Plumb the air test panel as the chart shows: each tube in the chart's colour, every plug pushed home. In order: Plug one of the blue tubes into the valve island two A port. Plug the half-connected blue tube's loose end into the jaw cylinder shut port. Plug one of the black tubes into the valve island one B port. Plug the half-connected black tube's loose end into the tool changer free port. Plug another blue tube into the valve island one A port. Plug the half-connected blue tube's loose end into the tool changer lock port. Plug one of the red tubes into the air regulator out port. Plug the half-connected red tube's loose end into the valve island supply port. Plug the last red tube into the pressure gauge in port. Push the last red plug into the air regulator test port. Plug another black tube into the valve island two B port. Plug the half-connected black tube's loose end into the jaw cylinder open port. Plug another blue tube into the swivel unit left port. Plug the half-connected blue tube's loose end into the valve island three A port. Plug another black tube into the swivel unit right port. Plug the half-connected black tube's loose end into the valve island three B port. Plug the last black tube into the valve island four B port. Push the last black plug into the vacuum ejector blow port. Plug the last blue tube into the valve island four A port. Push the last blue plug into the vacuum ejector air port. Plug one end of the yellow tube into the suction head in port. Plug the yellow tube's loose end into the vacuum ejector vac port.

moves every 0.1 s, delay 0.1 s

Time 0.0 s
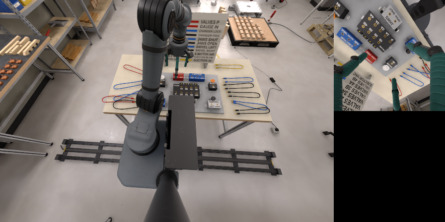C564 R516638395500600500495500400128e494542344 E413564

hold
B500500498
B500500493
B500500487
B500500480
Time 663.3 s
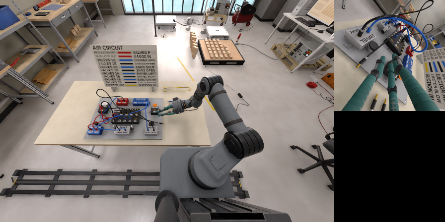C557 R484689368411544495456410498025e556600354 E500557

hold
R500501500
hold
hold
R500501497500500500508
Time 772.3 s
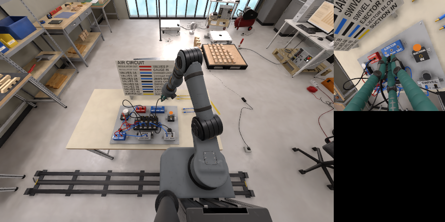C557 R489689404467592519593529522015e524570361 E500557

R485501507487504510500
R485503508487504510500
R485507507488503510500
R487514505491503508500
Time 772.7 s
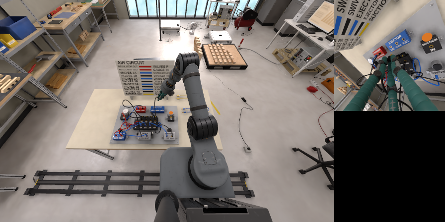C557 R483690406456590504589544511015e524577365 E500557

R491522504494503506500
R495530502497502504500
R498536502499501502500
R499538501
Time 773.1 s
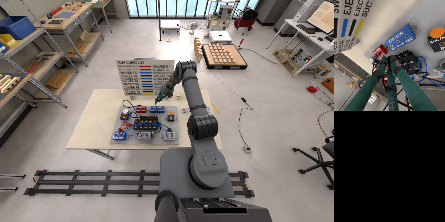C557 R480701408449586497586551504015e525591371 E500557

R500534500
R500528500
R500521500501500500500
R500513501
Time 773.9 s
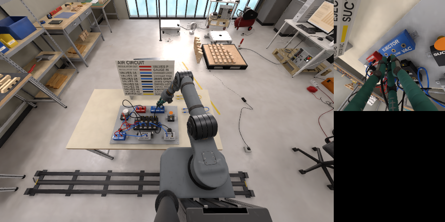C557 R479718408449586498586551504015e525607374 E500557

hold
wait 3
R500502501
R501505501500500499500
R501508501
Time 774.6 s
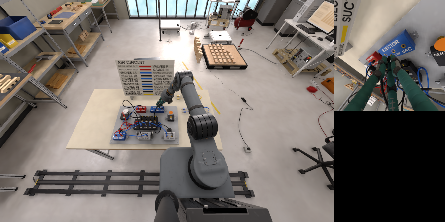C557 R479718408449586498586551504015e525608374 E500557

R500510501501501499500
R499509500501501499500
R499507499
R499506499
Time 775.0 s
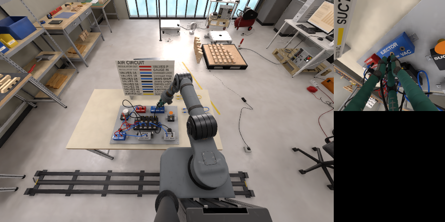C557 R479722408450587499587550504015e524611374 E500557

R499506500
R499504500
R500503500
hold
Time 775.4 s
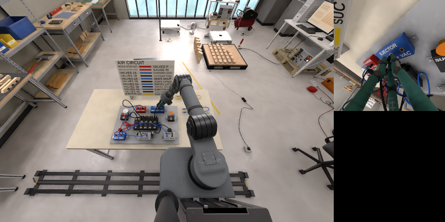C557 R479724408450587499587550504015e524613374 E500557

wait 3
R500502500
R500503500
R500505500
R501507500
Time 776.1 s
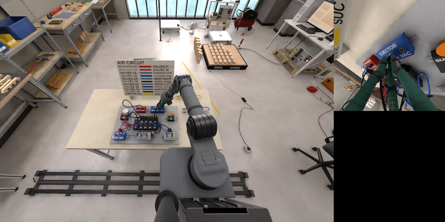C557 R479724408450587499587550504015e524614374 E500557

R501509499
R501509499
R501510498
R501512498
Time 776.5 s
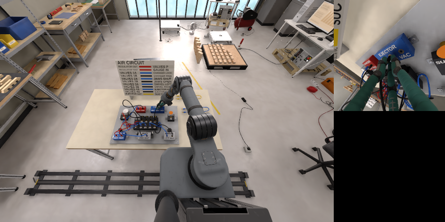C557 R479726409449586500586551504015e524616375 E500557

R501512497
R501509497
R501509497
hold
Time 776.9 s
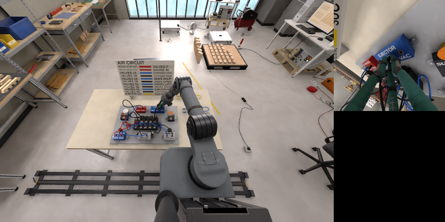C557 R479727408449586500586551504015e524616375 E500557

hold
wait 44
R501505499
R500501500499500498510
R500501500499500498509
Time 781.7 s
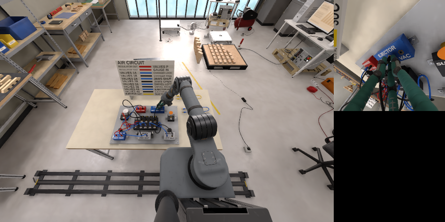C557 R479727408450586499586550504015e524616374 E500557

hold
hold
R500500500
R501499500
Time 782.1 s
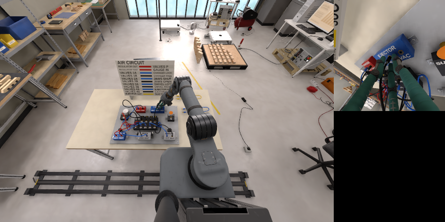C557 R479727408451587499587549504024e524616374 E500557

R502496500
R505491500
R508486500
R509479501
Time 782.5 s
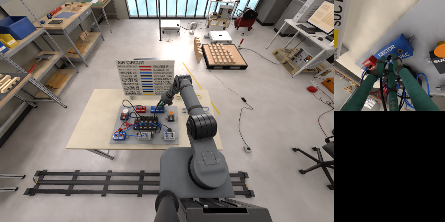C557 R481723408451587499587549504024e525612374 E500557

R509472501
R507466500
R505462499
R502459500
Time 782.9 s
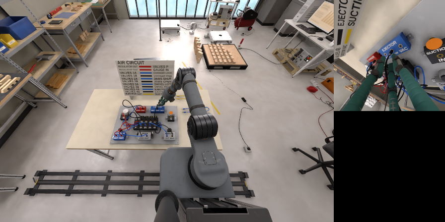C557 R484711408451587500587549504024e527602374 E500557

R501457500
R500456500
R500456500
R499456499
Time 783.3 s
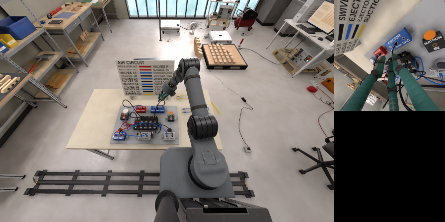C557 R485692408451587500587549504024e528586370 E500557

R499456499
R499456500
R500456500
R500456500
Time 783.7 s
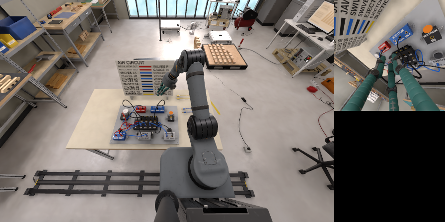C557 R485673408451587500587549504024e529573364 E500557

R500456500
R499457500
R499457501
R499456501
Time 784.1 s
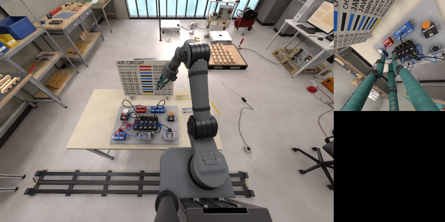C557 R485654408451587500587549504024e530564358 E500557

R500457500
R500462500
R500468500
R499478500
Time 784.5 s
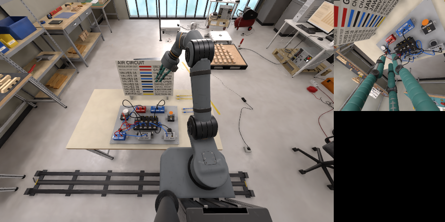C557 R485636408451587500587549504024e531558353 E500557

R499487501
R499494501
R500498500
hold
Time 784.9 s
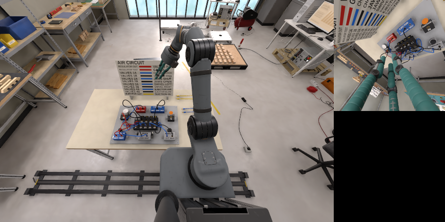C557 R484631408451587499587549504024e531558352 E500557

hold
B500499500
B500492500
B500480500
B500465500
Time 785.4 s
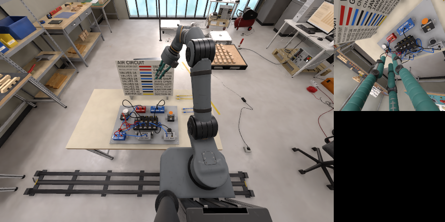C557 R485631408451587499587549504024e532557352 E500557

B500453500
B499445500
B499440500
B500440500
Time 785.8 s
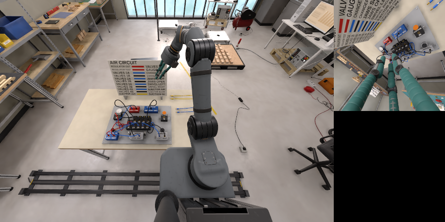C557 R485631408451587499587549504024e534558352 E500557

B500445500
B499453500
B499463500
B500477500
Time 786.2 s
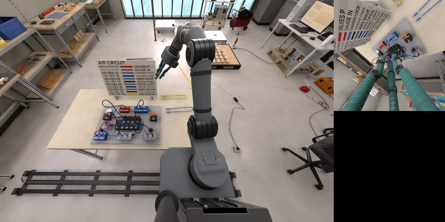C557 R484631408450587499587550504024e532558351 E500557

B500491500
hold
hold
hold
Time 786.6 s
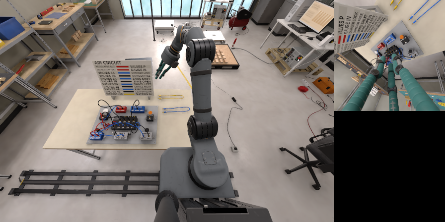C557 R484631408450587499587550504024e531558352 E500557

hold
hold
hold
hold
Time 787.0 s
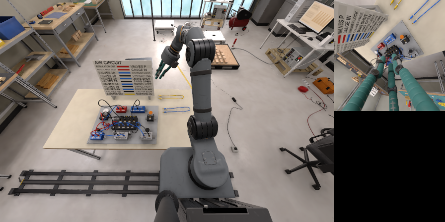C557 R484631408451587499587549504024e531558352 E500557

hold
hold
hold
R500504500e500504500
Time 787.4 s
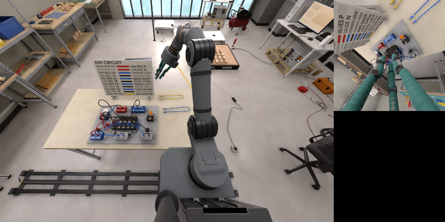C557 R484631408451587499587549504024e531558352 E500557

R500510500e500510500
R500517500e500517500
R500523500e500521500
R500527500e500522501
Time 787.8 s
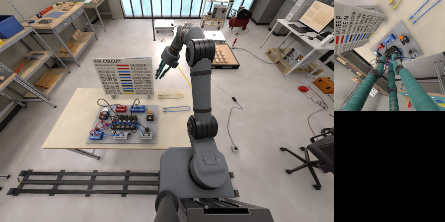C557 R485631408451587499587549504024e531559352 E500557

R500524500e500521501
R500521500e500520500
R500519500e500520500
R500519500e500520500
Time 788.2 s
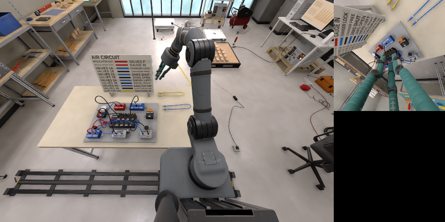C557 R485633408451587499587549504024e531558352 E500557

R500521500e500520500
R500520500e500520500
R500519500e500520500
R500519500e500520500
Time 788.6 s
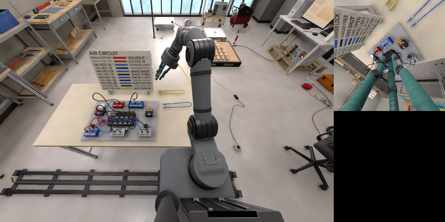C557 R484633408451587499587549504024e531558352 E500557

R500519500e500520500
R500516500e500519499
R500509500e500514499
hold
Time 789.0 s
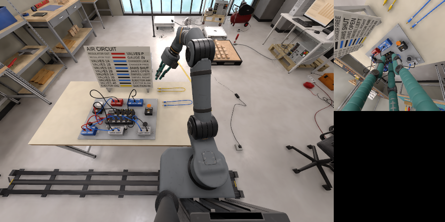C557 R485632408451587499587549504024e531558352 E500557

hold
hold
hold
R500501500501498500500
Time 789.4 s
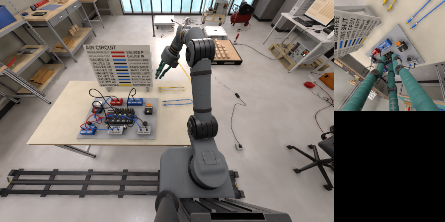C557 R484631408451587499587549504024e531558352 E500557

R501502500503496500500
R502503501506494501500
R502503501509492501500
R503504501511489501500
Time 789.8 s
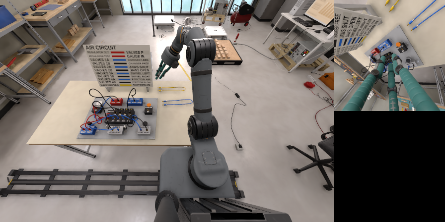C557 R485631408450587500586550511024e532557351 E500557

R503504501512487501500
R504505502513486501500
R504505502513486502500
R503505501513487502500
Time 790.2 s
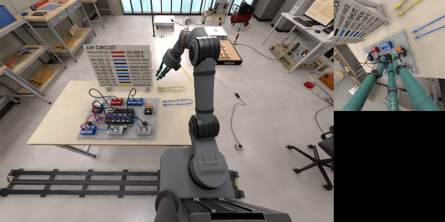C557 R486633409448585506581547535024e534554348 E500557

R503505501513487501500
R503504501513486501500
R503504502512486501500
R503505502512487502500
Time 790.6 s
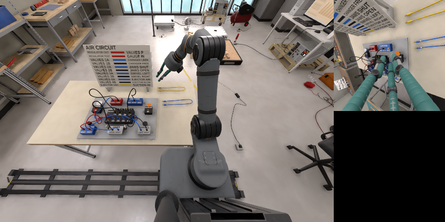C557 R487635410444582512570539560024e537553347 E500557

R503505501513487502500
R503504501513487501500
R503504501513487501500
R502505501513486502500
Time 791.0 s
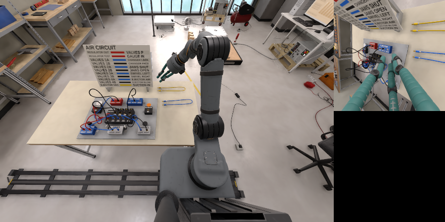C557 R489637410440578515555527579024e540553347 E500557

R504505502513486502500
R503504501513486501500
R503504501513487501500
R502504501512487502500
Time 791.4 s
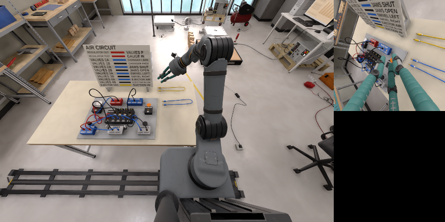C557 R490640411434573517534509594024e545555348 E500557

R503505501512486502500
R503505502513486501500
R503504501513486501500
R503504500513487502500
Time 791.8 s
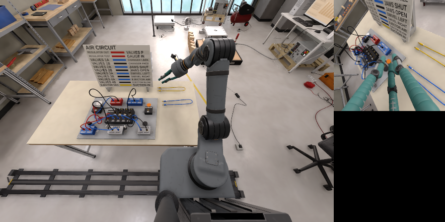C557 R491641411430569517517493598024e547557350 E500557

R503504501513487502500
R503505501513486502500
R503504501513486502500
R502504501513487501500
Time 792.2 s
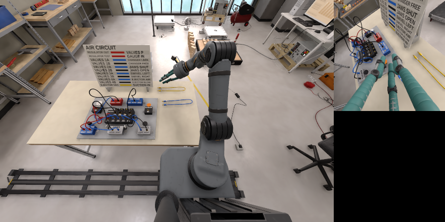C557 R492643412425564515497474596024e551560354 E500557

R503504501513487501500
R502504501513486502500
R503505500512486502500
R503505500512487501500
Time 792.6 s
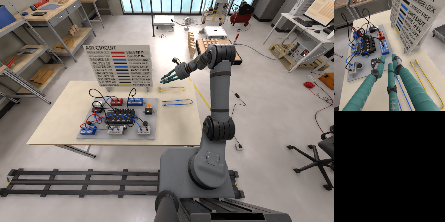C557 R493645412421560511478455587024e554565357 E500557

R503504501513487501500
R503504501513486502500
R503505501513486502500
R503505501513487501500
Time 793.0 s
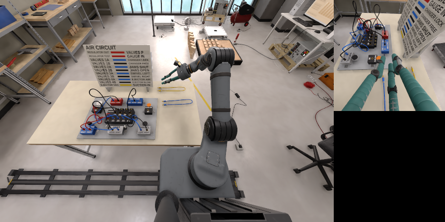C557 R495647412418557505463439570024e557571361 E500557

R503505500513487501500
R502504500513487502500
R502505500512487502500
R503505500512486501500
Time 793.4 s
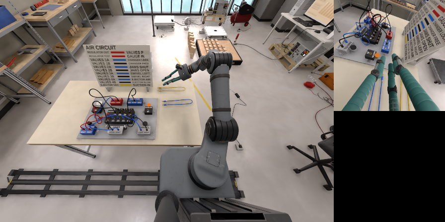C557 R496649413416554499452427548024e559576364 E500557

R503505501513486501500
R503506501513487502500
R503509500511489502500
R503517500509491501500
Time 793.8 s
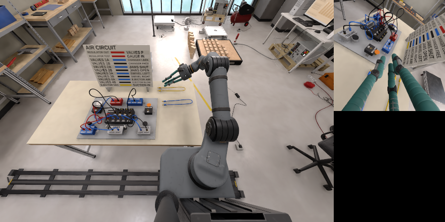C557 R497652413416553491446418519024e560585368 E500557

R502526500507493501500
R500536500504496501500
R500544500
R500548501
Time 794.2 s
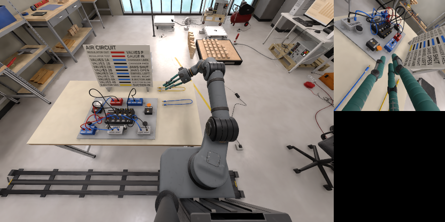C557 R498665412416553488446416507024e560597371 E500557

R500548501501500499500
R500546500
R500541500
R500534500
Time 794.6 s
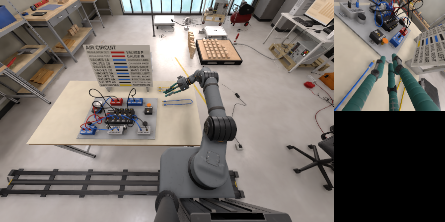C557 R498685412416553487446416507024e559614373 E500557

R500527501
R500518501
R500511501
R501505501
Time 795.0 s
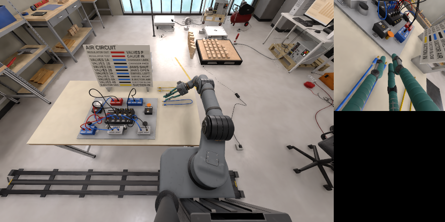C557 R498695412416553488446416507024e558623373 E500557

hold
hold
hold
R500502497501500501500
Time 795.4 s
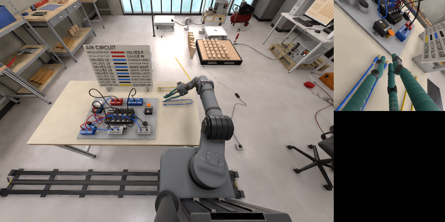C557 R498696413416554488446416507024e558623373 E500557

R501504494502500501500
R502507490504499502500
R503509487506498502500
R503512487506498502500e508502495
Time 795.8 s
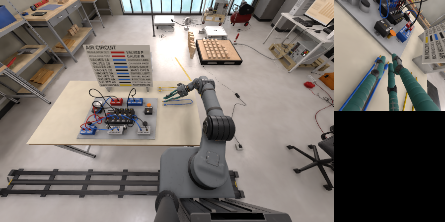C557 R498698410415552490447415504024e560621373 E500557

R502513489505498502500
R501515492504499502500
R500515497
R500512499
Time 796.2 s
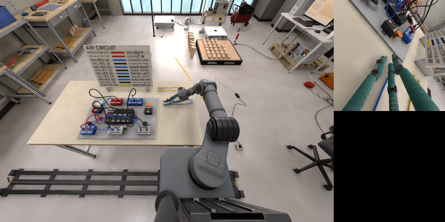C557 R499704405414550492450414496024e562624371 E500557

R500509500
R501507500
R500504500
R500503500
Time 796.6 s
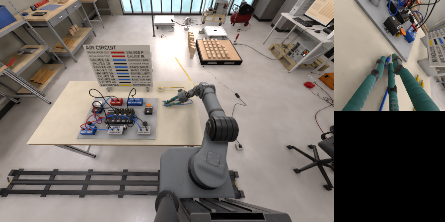C557 R499708405414550492450413495024e562629370 E500557

hold
R500503500500500499476
hold
hold
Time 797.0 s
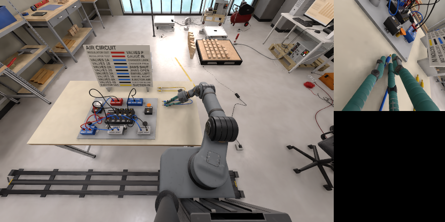C557 R499708405414550492450413495021e562629370 E500557

hold
hold
hold
hold
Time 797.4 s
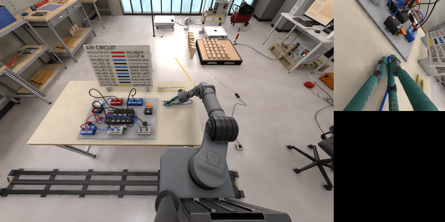C557 R499708405414550492450414495016e562629370 E500557

hold
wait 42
R500499500
R500496500
R500490500
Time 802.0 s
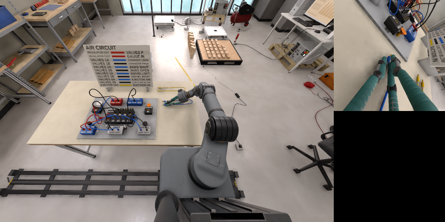C557 R499708405414551492450414495015e562629370 E500557

R500482500
R500478500
R500476500
R500479499
